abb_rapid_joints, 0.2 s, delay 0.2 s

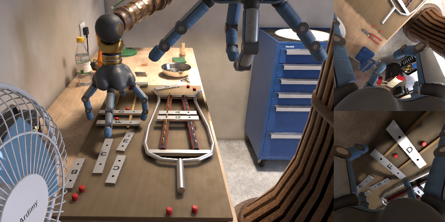R joints 11 66 -95 70 69 -78 -117, 711 64 53, 0 0 -100, -100 0 0, 153, tips 0 -86 179, 146 0 158, 0 86 179, -146 0 158. L joints -90 -66 102 140 83 -115 136, 416 414 338, 0 0 -100, 0 -100 0, 36, tips 0 28 163, 146 0 158, 0 -28 163, -146 0 157. Torso joints 525. Base. Camera 534 932 499, 1 -90 -44, -100 -1 0
T_ROB_R: MoveAbsJ [10.8,66.3,-94.9,70.4,68.6,-77.9,-117.1], vmax, fine, tool0;
T_ROB_R: g_MoveTo 153.2;
T_ROB_R: Set_thumb [0.0,-86.4,178.8];
T_ROB_R: Set_index [145.9,0.0,157.5];
T_ROB_R: Set_middle [0.1,86.4,179.0];
T_ROB_R: Set_ring [-145.6,0.0,158.0];
T_ROB_L: MoveAbsJ [-90.2,-66.5,101.9,140.1,82.9,-115.2,136.3], vmax, fine, tool0;
T_ROB_L: g_MoveTo 35.9;
T_ROB_L: Set_thumb [0.0,27.7,162.9];
T_ROB_L: Set_index [146.0,0.0,157.6];
T_ROB_L: Set_middle [0.0,-27.8,162.7];
T_ROB_L: Set_ring [-146.2,0.0,157.3];
Set_torso [524.7];
Set_base [0.0,0.0,0.0];

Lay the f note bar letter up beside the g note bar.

T_ROB_R: MoveAbsJ [10.2,65.4,-95.7,68.7,68.2,-76.2,-117.6], vmax, fine, tool0;
T_ROB_R: g_MoveTo 153.3;
T_ROB_R: Set_index [146.5,0.0,157.5];
T_ROB_R: Set_middle [0.1,86.6,178.4];
T_ROB_R: Set_ring [-146.7,0.0,157.7];
T_ROB_L: g_MoveTo 36.1;
T_ROB_L: Set_index [146.4,0.0,157.0];
T_ROB_L: Set_middle [0.0,-28.5,162.6];
T_ROB_L: Set_ring [-146.1,0.0,157.4];
Set_base [0.0,-0.1,0.0];
